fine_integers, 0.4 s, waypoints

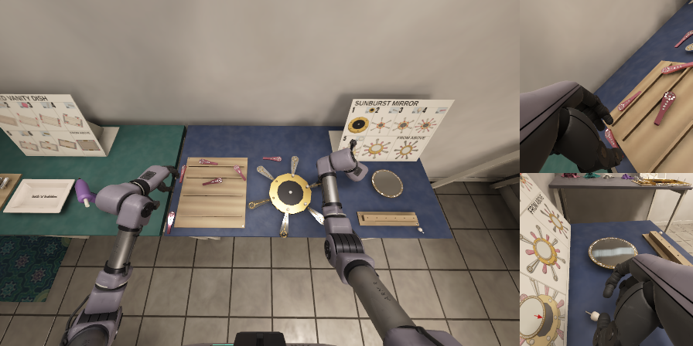R 580 -436 48, 48 -15 -86, -49 -86 -12, 11, tips 16 28 109, 22 65 110, 5 44 74, -11 40 66, -27 38 60. L 472 351 134, 14 -3 -99, -96 26 -14, 34, tips 15 -22 125, 23 -72 125, 5 -71 125, -11 -40 66, -27 -38 59. Base. Head 0 66. Camera 220 0 786, 41 0 -91, 0 -100 0
58019,-43560,4819,29015,-8224,8142,1111,1577,2804,10870,2250,6472,10959,500,4359,7434,-1129,4004,6634,-2702,3753,5988,47159,35076,13439,-18531,24191,-1713,3447,1500,-2217,12465,2271,-7180,12548,500,-7148,12519,-1127,-3966,6576,-2707,-3768,5900,0,0,0,9,11501

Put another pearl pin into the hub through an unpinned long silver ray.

59427,-44699,-1221,27859,-10418,8007,1076,1580,2797,10871,2235,6486,10965,500,4367,7473,-1131,4004,6643,-2735,3768,5952,47157,35086,13446,-18529,24190,-1711,3453,1510,-2167,12467,2305,-7182,12547,500,-7154,12515,-1135,-3965,6585,-2744,-3803,5844,0,0,0,5,11501
